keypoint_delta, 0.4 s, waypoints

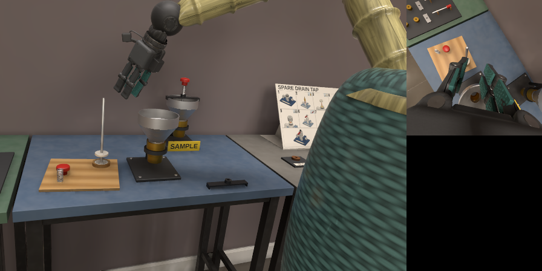R -196 176 917, -44 88 20, 41 0 91, 37. Camera 1215, 4 30 95, 99 -13 0

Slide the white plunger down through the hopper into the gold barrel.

R469519485496499498494499499
